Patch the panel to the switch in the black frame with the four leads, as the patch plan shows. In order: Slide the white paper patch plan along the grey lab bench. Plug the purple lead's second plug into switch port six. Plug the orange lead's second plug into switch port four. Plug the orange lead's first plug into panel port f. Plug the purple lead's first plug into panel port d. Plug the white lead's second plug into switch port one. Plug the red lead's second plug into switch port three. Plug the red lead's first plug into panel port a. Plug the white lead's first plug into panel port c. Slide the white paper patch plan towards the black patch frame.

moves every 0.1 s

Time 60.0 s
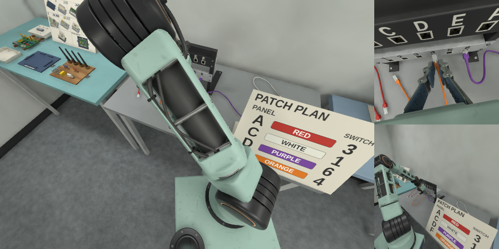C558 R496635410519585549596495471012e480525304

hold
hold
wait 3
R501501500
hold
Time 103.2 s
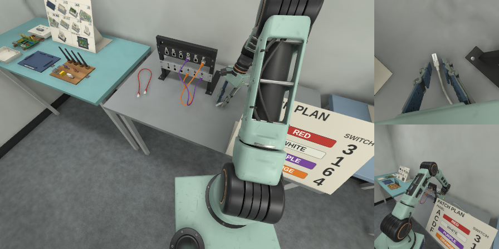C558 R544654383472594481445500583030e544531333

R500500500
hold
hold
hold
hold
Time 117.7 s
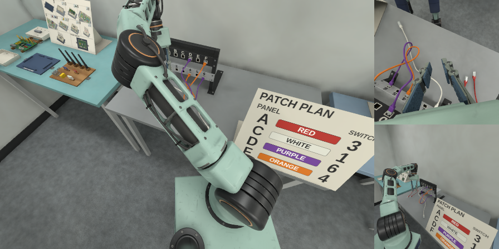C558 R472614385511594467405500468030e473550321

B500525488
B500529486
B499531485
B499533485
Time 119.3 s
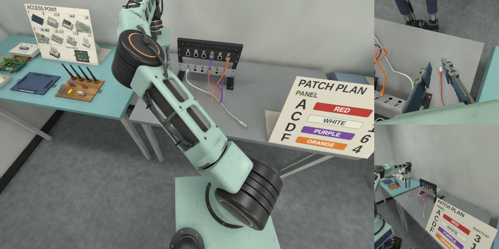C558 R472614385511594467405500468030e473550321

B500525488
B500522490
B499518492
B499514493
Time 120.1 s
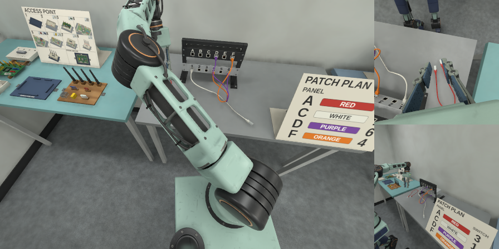C558 R472614385511594467405500468030e472550321

hold
hold
hold
R499508502
R497518505
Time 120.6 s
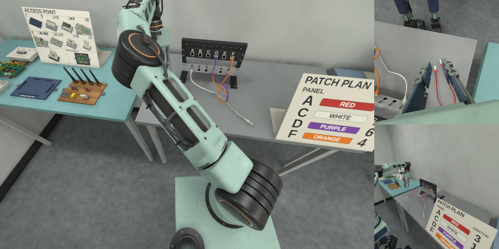C558 R472615386511594467405500468030e472551321

R494532509
R492542511
R492548511
R494548508
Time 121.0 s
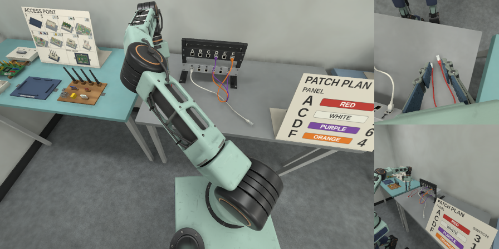C558 R469632390511594467405500468030e472561326

R497541502e494520500
R500532497e491514496
R501522496
R501513496
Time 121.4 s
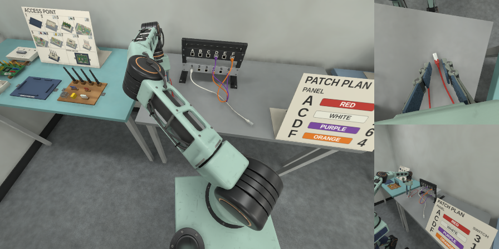C558 R469647390511594467405500468030e469568326

R500506498
hold
hold
hold
hold
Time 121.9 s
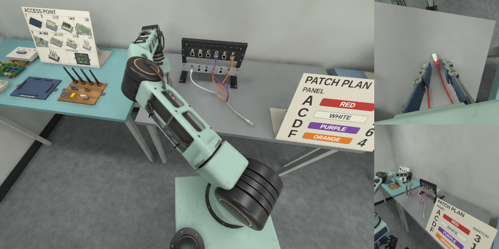C558 R469648389511594467405500468030e469568326

hold
R500499500
hold
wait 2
R500501500500499500496
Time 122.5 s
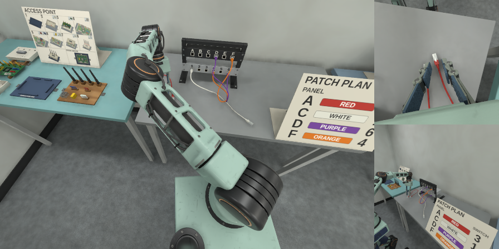C558 R469648389511594467405500468030e469568326

R500503500
R500505500500498500500
R500505500
R500505500501498500500
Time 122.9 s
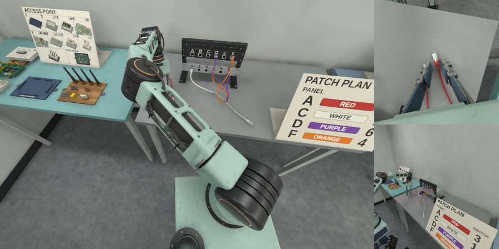C558 R469650389512594468406500466026e468568326

R500505500
R500504500500499500500
R500504500500498501500
R500505500
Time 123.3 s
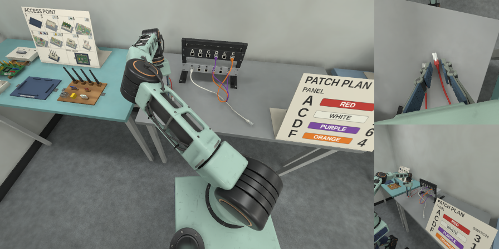C558 R469652389512594469407500464026e468569325

R500505500
R500505499
R501504497
R501503496
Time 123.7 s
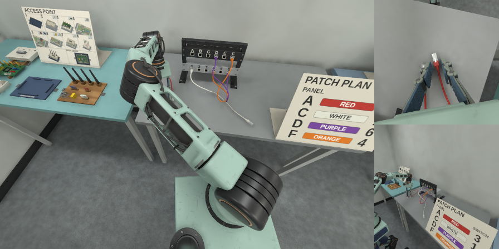C558 R469654388512594469407500464026e467569325

R501503496
R500500500
hold
hold
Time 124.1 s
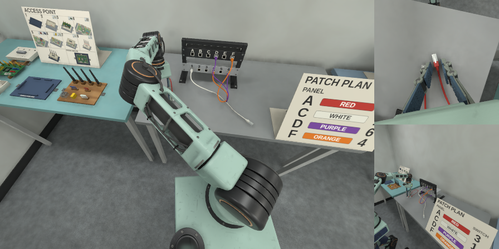C558 R469654388512594469407500464026e467569325

hold
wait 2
R500500500500500500474
hold
hold
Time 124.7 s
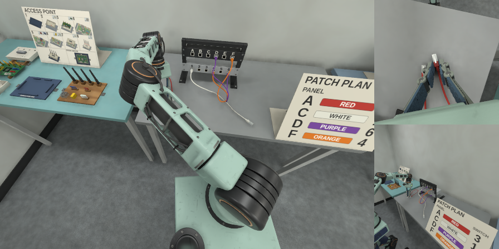C558 R469654388512594469407500464013e467569325

hold
hold
hold
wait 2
R500497500500498500500
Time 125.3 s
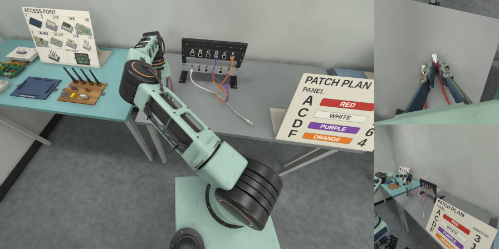C558 R469654388512594469407500464012e467569325

R500493499500494500500
R500490496500485500500
R501489493500474500500
R502490492500464500500
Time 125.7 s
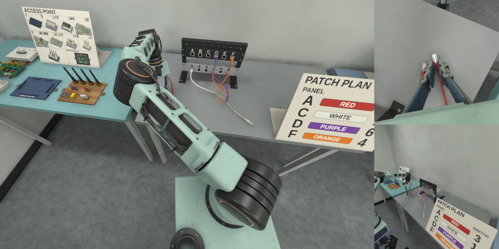C558 R469650387518594472417499444012e464566321

R503492492500458499500e480488470
R505494494500455499500
R507495496500453499500
R511496498500454499500
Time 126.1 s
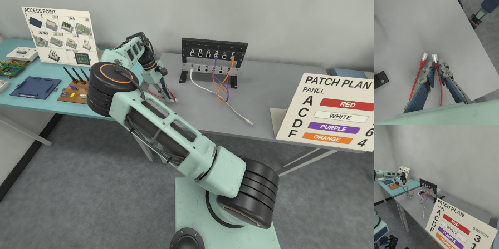C558 R472648384531594490470500405012e457558307

R515495498500454499500
R522492497500454499500e501464469
R528488496500454500500e511457473
R536483495499455500500
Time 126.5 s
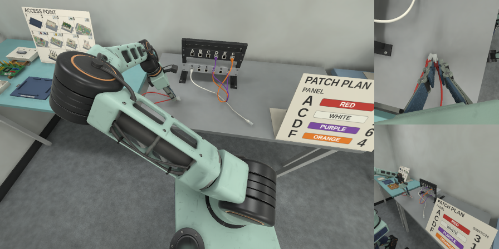C558 R481645383531594513537500407012e458543294

R542477495499457499500
R546473499500459499500
R547473503500461499500
R546475512500464499500
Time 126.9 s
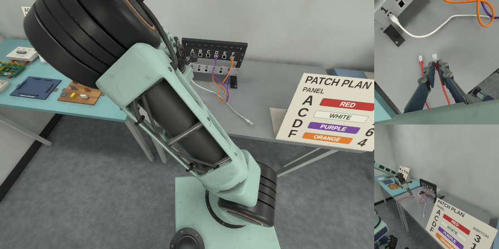C558 R500634382518594529585500447012e480517291

R542478521500467499500
R537484531504471498500
R532490536509476497500
R524499536512483498500
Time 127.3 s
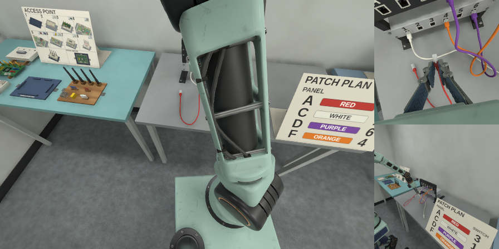C558 R516627394505592540599500488012e504508298

R518507534513489499500
R514511529509494499500
R510513523505497499500
R505511516
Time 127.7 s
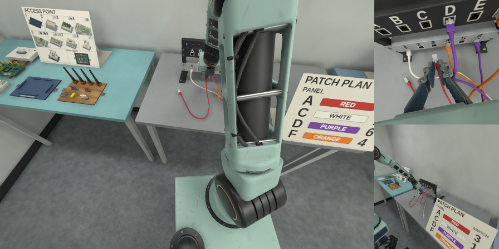C558 R523630407502586552600499499012e515510308

R503508510
R501504505
hold
hold
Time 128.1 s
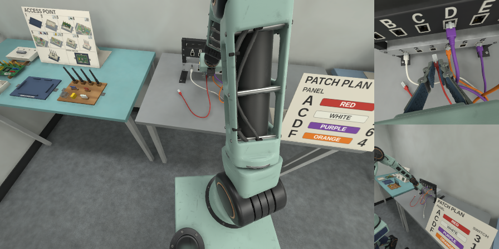C558 R524633410501585552600499499012e516512311

hold
R500500501
R500501502500499501500
R500501504
R500501504
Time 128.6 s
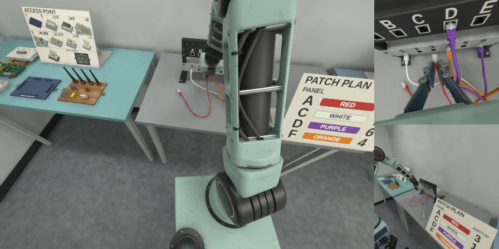C558 R524633411500585552600499500012e517512312

R499501504
R499501504
R500501504
R500502503
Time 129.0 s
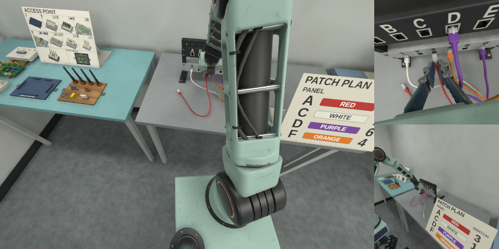C558 R523633413500585552600499500012e517513313

R500502503
R500501504
R501501503
R501502503
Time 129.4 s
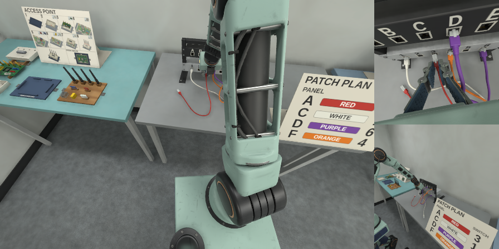C558 R524634414500585552600499500012e517514314

R500502503
R500500500
hold
hold
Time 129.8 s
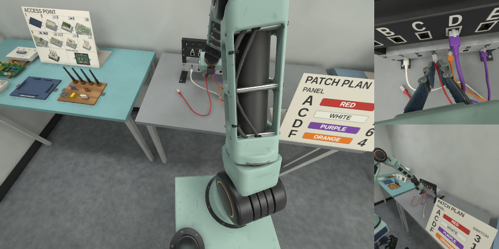C558 R523634414500585552600499500012e517514314

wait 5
R501501501
R501500502496503500500
R500498504491506500500
R498497505489507501500
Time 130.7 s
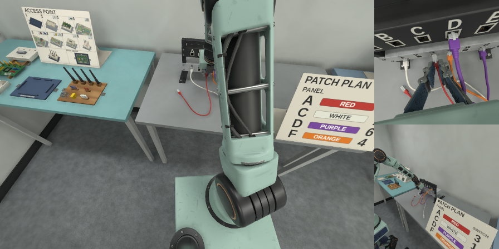C558 R524634415502588547600500496012e511516316

R498497504490507501500
R499498502493505500500
hold
hold
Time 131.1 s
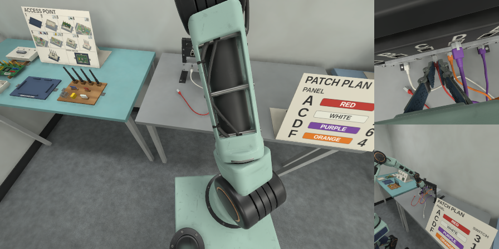C558 R523633416505593537599499489012e505520318

hold
R499498502496501501500
R499497504493503501500
R500498506
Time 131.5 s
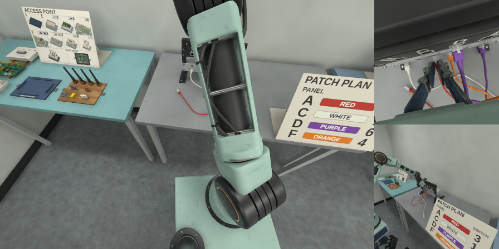C558 R523632417505595531599500487012e505522320

R500499505499500500500
R501500504
R501500506
R500500506
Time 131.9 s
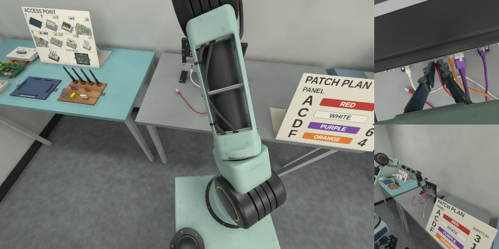C558 R523632419505595530599499487012e505524322

R501499507
hold
R500499505
R500499502
